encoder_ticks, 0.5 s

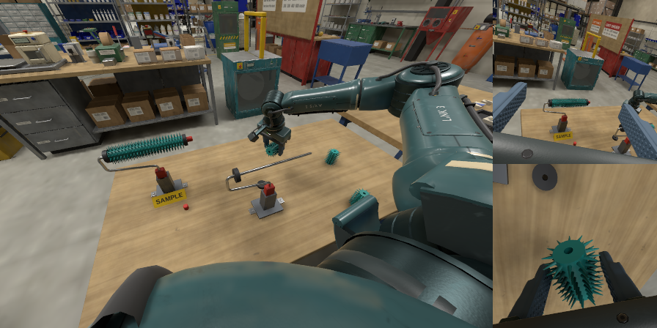R joints 106 59 -120 99 -101 75 -67, 492 -382 151, 15 -24 -96, 95 31 7, 57. L joints 11 65 87 132 -58 92 22, 206 340 563, 85 -52 -7, -51 -86 4, 110. Torso joints 402. Base. Head -29 44. Camera 101 -40 554, 63 -35 -69, -49 -87 0
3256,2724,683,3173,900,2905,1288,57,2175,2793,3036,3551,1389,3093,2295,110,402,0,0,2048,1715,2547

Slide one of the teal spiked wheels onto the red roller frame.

3359,2888,675,3255,927,3132,1354,51,2175,2795,3036,3550,1389,3093,2295,110,402,0,0,2048,1717,2546
